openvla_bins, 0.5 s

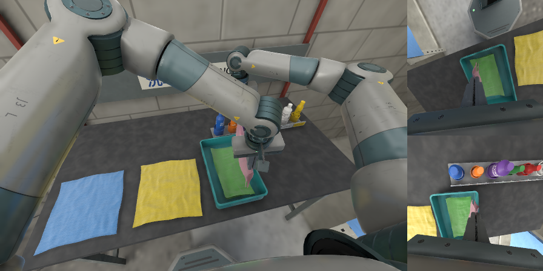R 163 -67 699, 16 75 64, 99 -12 -11, 2. L 166 104 546, 15 55 82, -99 12 10, 2. Base. Head -12 48. Camera 685, 0 -67 -75

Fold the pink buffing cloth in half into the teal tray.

131 131 128 130 115 103 0 156 128 129 128 114 104 0 128 128 128 128 128
